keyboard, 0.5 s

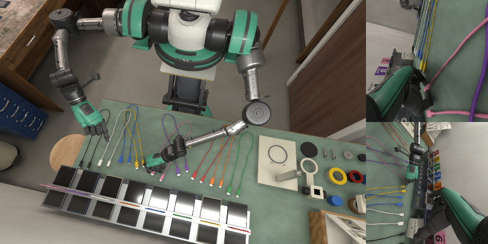R -340 672 271, -23 93 -30, 80 0 -60, 72, tips 15 -12 123, 15 105 124, 6 44 74, -10 40 66, -22 38 60. L -148 908 157, -16 82 -55, 97 4 -23, 5, tips 17 -33 106, 18 -60 108, 6 -45 63, -10 -43 56, -22 -42 50. Base. Camera 909, 0 91 42, 100 0 0

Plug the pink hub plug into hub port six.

R> x1 L> a1 r48 s7 i1 l1 x5 thumb -1 5 3 index -1 -5 2
